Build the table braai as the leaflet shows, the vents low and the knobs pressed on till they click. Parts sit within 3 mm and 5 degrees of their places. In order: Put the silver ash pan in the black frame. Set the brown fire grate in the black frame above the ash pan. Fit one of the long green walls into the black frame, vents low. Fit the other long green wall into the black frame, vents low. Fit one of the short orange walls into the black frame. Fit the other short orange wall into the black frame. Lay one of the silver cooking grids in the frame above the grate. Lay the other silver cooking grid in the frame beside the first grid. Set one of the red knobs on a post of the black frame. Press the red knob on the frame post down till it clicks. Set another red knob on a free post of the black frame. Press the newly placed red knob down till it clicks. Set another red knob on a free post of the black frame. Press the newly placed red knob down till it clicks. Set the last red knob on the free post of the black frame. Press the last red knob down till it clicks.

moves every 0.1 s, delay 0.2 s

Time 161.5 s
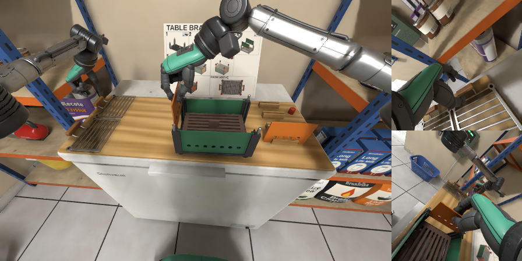C545 R485554340485599503401485504000t515541623i523552625m507552625r490543556l478542551e581527291 L394577390504600500599496489048t515485624i524422625m507422625r490460566l479461559e413530301 E505536

R500522499
R500523500
R501522500
R501520499
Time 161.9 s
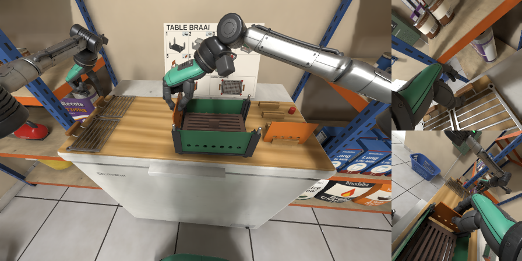C546 R485562339486599502401486505000t515541623i523552625m507552625r490543556l478542551e582530290 L394577390504600500599496489048t515485624i524422625m507422625r490460566l479461559e413530301 E505536

R500517499m496470476e501505499
R500511499
R500505500
hold
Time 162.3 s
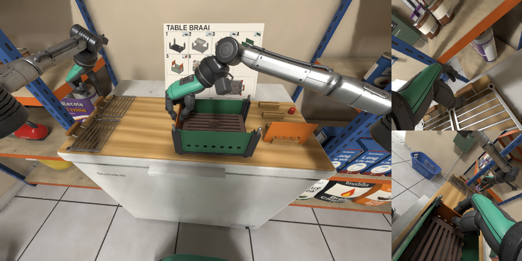C545 R485571340486599502401486505000t515541623i523552625m506552625r490543556l478542551e583534290 L393577390504600500599496489048t515485624i524422625m507422625r490460566l479461559e413530301 E505536

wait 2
Rt502530485i497486493m498483490
Rt499500500i500499500m500499500
R500500499t500499500i500501500m500501500
R500499499t500499500i499502500m500502500
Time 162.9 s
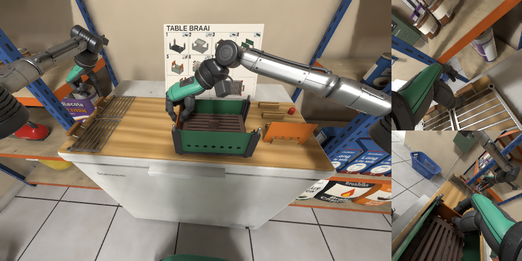C545 R485572340486599502401486505000t515540623i524552625m506552625r490543556l478542551e583535290 L394577390504600500599496489048t515485624i524422625m507422625r490460566l479461559e413530302 E505536

R500496500t500499499i499502499m500502499
R500491500t500499499i499502499m500502499
R500482499500503500500t500492500i500509500m500510499r500500503l500499503
R501475499500506500500t500486501i500514501m500515500r500499504
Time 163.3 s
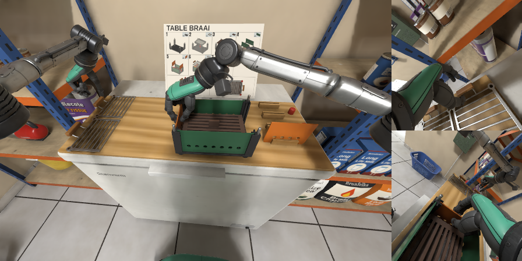C545 R485571340486599502401486505002t515538623i523555624m507555625r490543556l478542551e583534290 L394577390504600500599496489048t515485624i524422625m507422625r490460566l479461559e413530301 E505536

R506473499500510500500t500485501i501515501m500515500r500498507l501498506
R513477498500514500500
R522485497500517500500r500501503l500500503e526483486
R530492497500519500500r500500502l500500502e532487481
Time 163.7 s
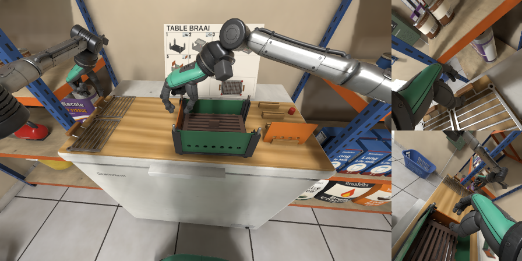C545 R487561340487599504402486516031t515524624i524570625m507570625r490541562l479540556e585530289 L394577390504600500599496489048t515485624i524422625m507422625r490460566l479461559e413530302 E505536

R535496497500519501500r500500502l500500502e533490478
R537498496500519501500
R537499496499519500500r500499501
R537500496499519500500r500499501
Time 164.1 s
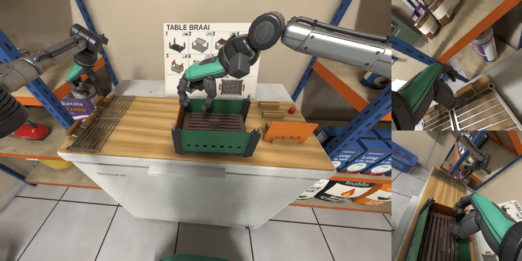C546 R500558338487599507410485542036t515521624i524572625m507572625r490541565l478539559e597524282 L394577390504600500599496489048t515485624i524422625m507422625r490460566l479461559e413530301 E505536

R537500496500519500500
R537500496500519499500
R537500496499519499500e519495475
R537500496499519500500
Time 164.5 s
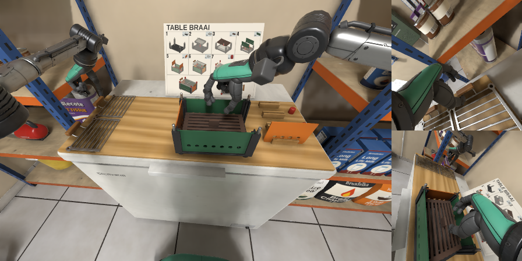C546 R516558336490599511426485566036t515521624i524572625m507572625r490540566l478539559e609522271 L393577390504600500599496489048t515485624i524422625m507422625r490460566l479461559e413530301 E505536

R537501496500519500500
R537502496500519500500
R537502496499519500500
R537502497499519500500
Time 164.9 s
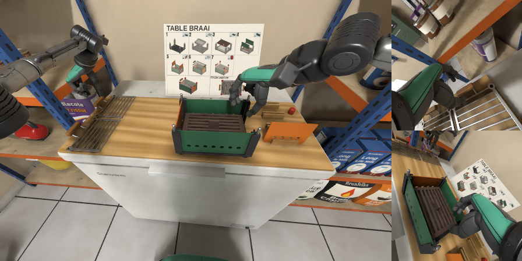C545 R532558335493599513448485584036t515521624i524572625m507572625r490540566l478539559e616522260 L393577390504600500599496489048t515485624i524422625m507422625r490460566l479461559e413530302 E505536

R536502497500519499500
R536502496500519499500
R537502496500519500500
R537502496500519500500
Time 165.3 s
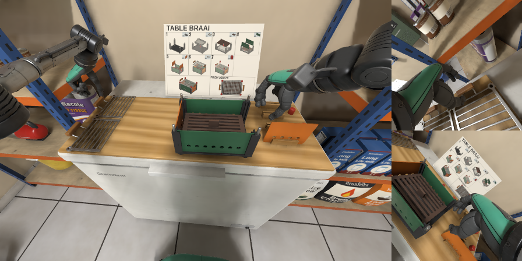C545 R548559334497599514473486595036t515521624i524572625m507572625r490540566l478539559e621524250 L394577390504600500599496489048t515485624i524422625m507422625r490460566l479461559e413530302 E505536

R535503497499518500500
R530505497499516500500
R523507498500512500500
R515508498500508499500
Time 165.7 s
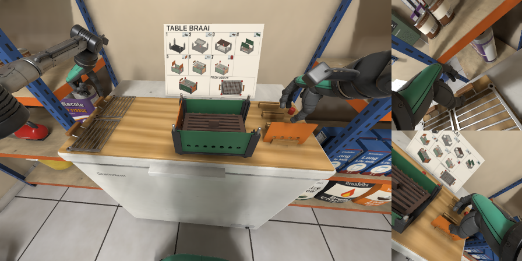C545 R564561332500599514501486599036t515521624i524572625m507572625r490540566l478539559e624526241 L394577390504600500599496489048t515485624i524422625m507422625r490460566l479461559e413530302 E505536

R507507499
R502505500
hold
hold
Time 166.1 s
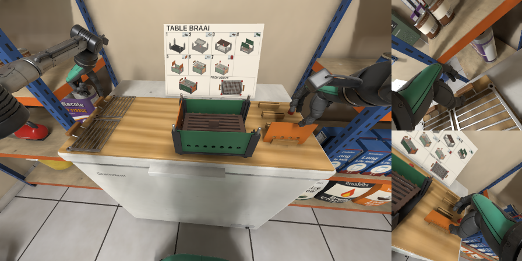C545 R569564331502599514510486599036t515521624i524572625m507572625r490540566l478539559e625527238 L394577390504600500599496489048t515485624i524422625m507422625r490460566l479461559e413530302 E505536

hold
R499503500t500505500i500495500m500496500
R499507499
R499514499m500496500
R500519499500500501500t500504500i500495500m500496500
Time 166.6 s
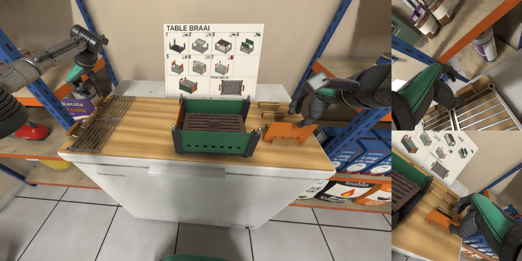C545 R569565332502599514510486599032t515523624i524570625m507570625r490540566l478539559e625527238 L394577390504600500599496489048t515485624i524422625m507422625r490460566l479461559e413530302 E505536

R500521499m500496500e500501499
R500519500t500503500i500495500m500496500
R500513500t500504500i500495500m500496500
R500508499i500495500m500496500
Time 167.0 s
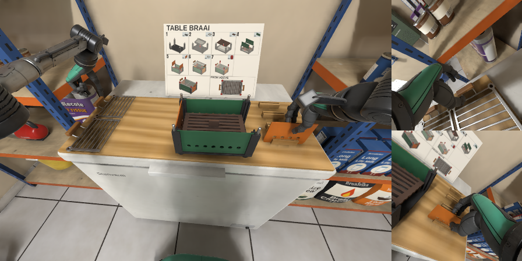C545 R569573331501599514510486599022t515528624i524564625m507565625r490540566l478539559e625528237 L394577390504600500599496489048t515485624i524422625m507422625r490460566l479461559e413530302 E505536

R500503499t500504500i500495500m500496500
Rt500504500i500495500m500496500
R500500500t500504500i500495500m500496500
Rt500504500i500495500m500496500
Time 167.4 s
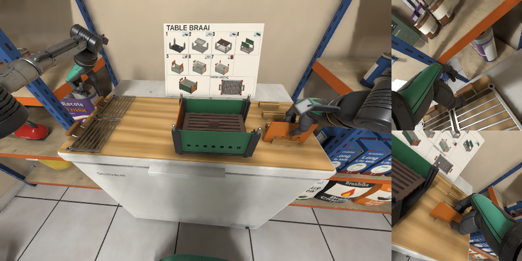C545 R569576331501599514510486599012t515532624i524558625m507560625r490540566l478539559e625529237 L394577390504600500599496489048t515485624i524422625m507422625r490460566l479461559e413530301 E505536

Rt499504500i500494500m500495500
Rt499504500m500495500
Rt500504500i499499499m500495500
hold
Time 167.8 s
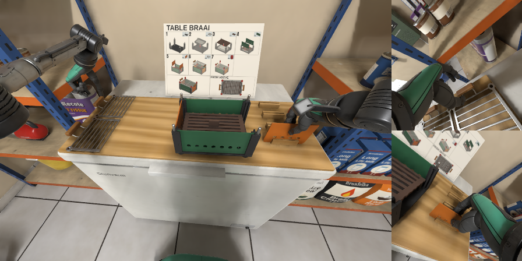C545 R569576331501599514510486599002t515537624i525553626m507555625r490540566l478539559e625529237 L393577390504600500599496489048t515485624i524422625m507422625r490460566l479461559e413530301 E505536

Rt503522490i496486494m499490494r500500499l500500499
Rt506542474i493475488m497480486r500500497l500500497
Rt510552457i490467481m496472479l501500497
Rm496473480r500500497
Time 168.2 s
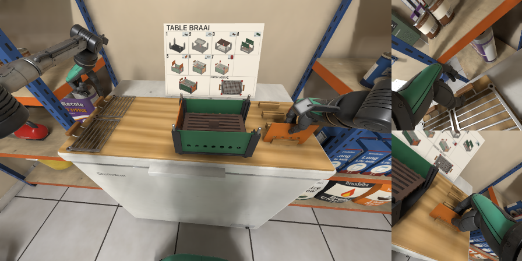C545 R569576331501599514510486599000t515540624i525552626m507552625r490540565l478540559e625529237 L393577390504600500599496489048t515485624i524422625m507422625r490460566l479461559e413530301 E505536

Rt510551458i489467480m496473479r500500497l501501498
R500496499m497472479l500501498
R500491499r500500497l500500498
R499485500500498499500r500500497l500500498
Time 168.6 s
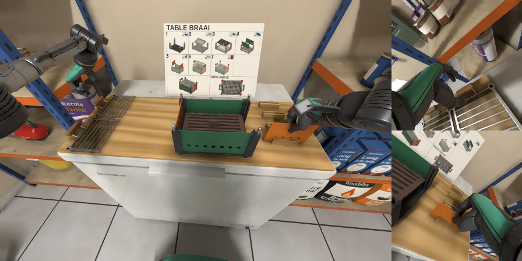C545 R569576331501599514510486599000t515541623i524551626m506552625r490540561l479540555e625529237 L394577390504600500599496489048t515485624i524422625m507422625r490460566l479461559e413530301 E505536

R497480500500495499500
R495477500500491500500r500501498l500501498
R494477500500487500500
R493478501500483500500
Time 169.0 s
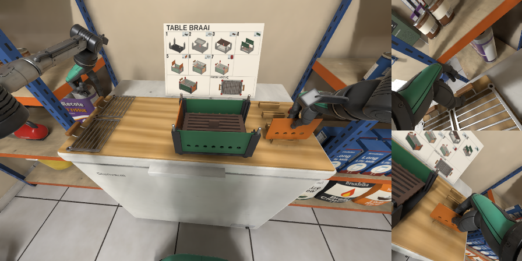C545 R568570331501599514505486599000t515540623i524551626m506551625r490540558l479540553e625528237 L394577390504600500599496489048t515485624i524422625m507422625r490460566l479461559e413530301 E505536

R492480501500481500500i489468480r499501499l500501499
R491481501500481500500
R491481501500481500500
R490480501500480500500r500501499
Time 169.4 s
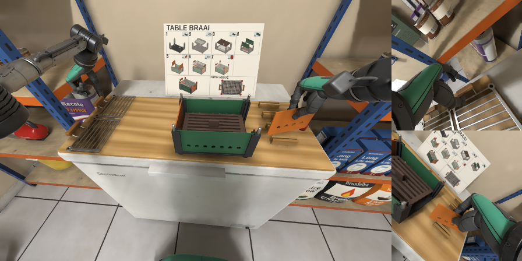C545 R565562332497599513480487597000t515540623i524551626m506551625r490541557l478542551e625527236 L393577390504600500599496489048t515485624i524422625m507422625r490460566l479461559e413530301 E505536

R490481501501480501500
R491481501501481500500
R491481501500481500500
R491481501500481500500e497492512
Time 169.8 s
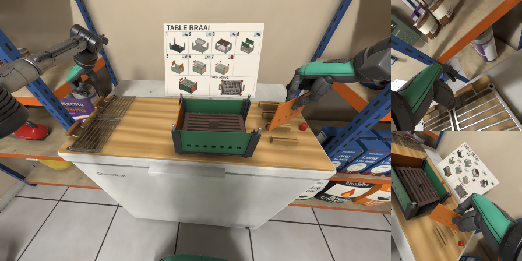C545 R561554332493599512454486587000t515540623i524550626m506551625r490542556l478542551e625526238 L394577390504600500599496489048t515485624i524422625m507422625r490460566l479461559e413530301 E505536

R491482501500481500500
R491481501500481500500
R490481501500480500500
R490482502500480500500
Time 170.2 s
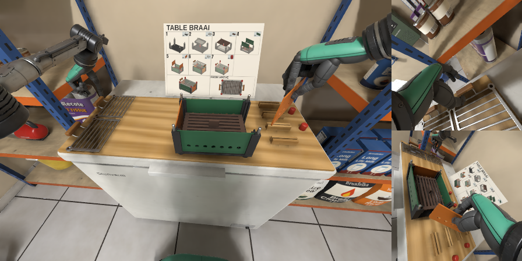C545 R557546333490599510431486571000t515540623i524550626m506551625r490542556l478542551e623523243 L394577390504600500599496489048t515485624i524422625m507422625r490460566l479461559e413530301 E505536

R489484502500481500500
R487489502500481500500
R484493502500481500500
R482496503500481500500
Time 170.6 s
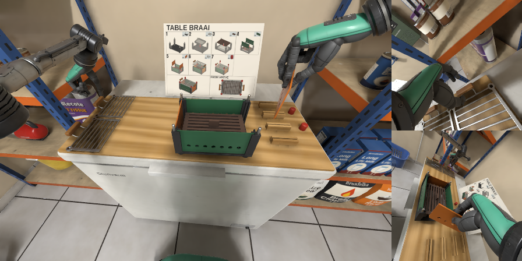C545 R552539334488599507413486548000t515540623i524550626m506551625r490542556l478542551e620521251 L393577390504600500599496489048t515485624i524422625m507422625r490460566l479461559e413530301 E505536

R481498503500481500500e486497523
R481500502501482500500e485497523
R482501502501483500500e485498521
R486503501500487500500
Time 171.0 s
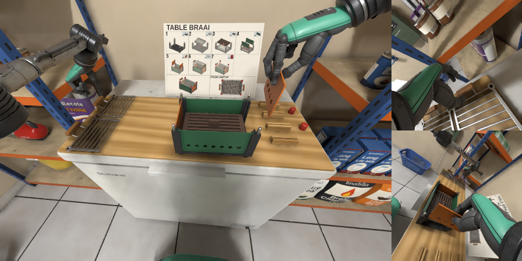C546 R544538335486599503403486521000t515540623i524550626m506551625r490542556l478542551e615520261 L394577390504600500599496489048t515485624i524422625m507422625r490460566l479461559e413529301 E505536

R491505501500492500500
R496505500500496500500
R499504500
hold
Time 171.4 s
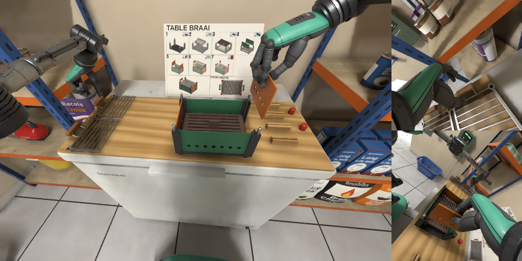C545 R539540336486599501401486505000t515540623i524550626m506551625r490542556l478542551e610520268 L393577390504600500599496489048t515485624i524422625m507422625r490460566l479461559e413530301 E505536

hold
hold
R500500499
R500501499499501499500
R500503499498503499500
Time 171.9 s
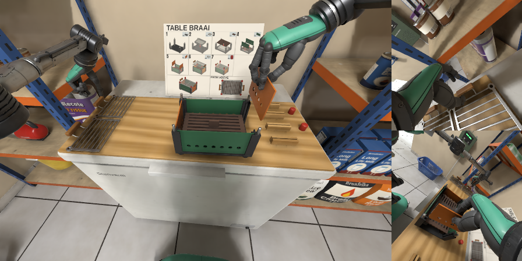C545 R539541336486599501401486504000t515540623i524550626m506551625r490542556l478542551e610521269 L394577390504600500599496489048t515485624i524422625m507422625r490460566l479461559e413530301 E505536

R499504499498504500500
R499506499498504500500
R500506499498503500500
R500508499498502500500
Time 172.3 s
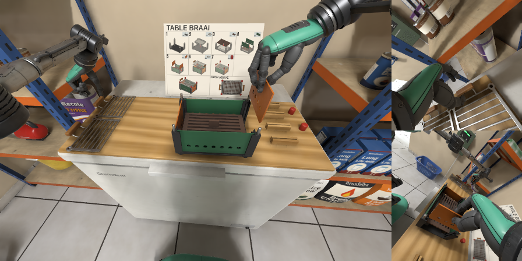C545 R539543335486599499401486509000t515540623i524550626m506551625r490542556l478542551e610521268 L394577390504600500599496489048t515485624i524422625m507422625r490460566l479461559e413530301 E505536

R500510499
R500511499500501500500
R500510499
R500509499
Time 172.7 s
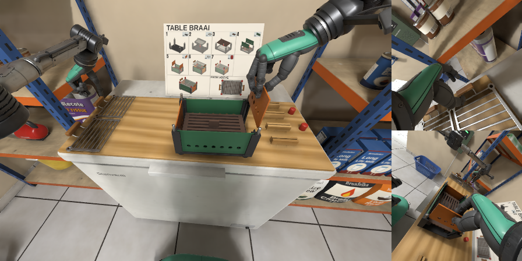C545 R539548335486599497402487512000t515540623i524550626m506551625r490542556l478542551e611523268 L394577390504600500599496489048t515485624i524422625m507422625r490460566l479461559e413530301 E505536

R500507500
R500505500
R500503499
hold
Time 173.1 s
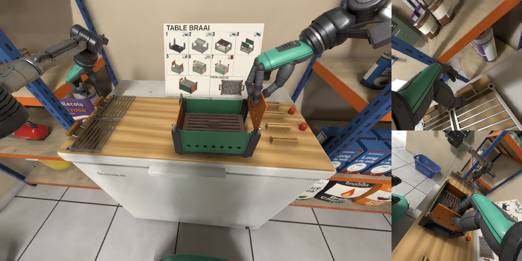C545 R539552335486599497402487512000t515540623i524550626m506552625r490542556l478542551e612525267 L394577390504600500599496489048t515485624i524422625m507422625r490460566l479461559e413530301 E505536

hold
hold
R500500500
R500503501499500500500e499497501
R501509501
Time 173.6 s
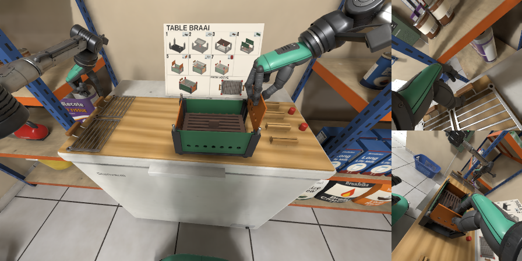C545 R539552335486599497402487512000t515540623i524550626m506552625r490542556l478542551e612525267 L394577390504600500599496489048t515485624i524422625m507422625r490460566l479461559e413530301 E505536

R501513500t510551459m497472478r500501499
R500519499
R500521500
R500523500
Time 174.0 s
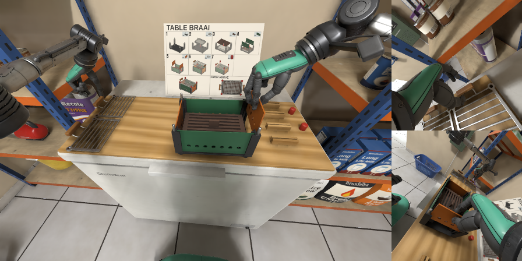C545 R539557335486599496402487512000t515540623i524550626m506551625r490543556l478542551e612525267 L394577390504600500599496489048t515485624i524422625m507422625r490460566l479461559e413530301 E505536

R500522499
R500520499
R500516499
R500511499
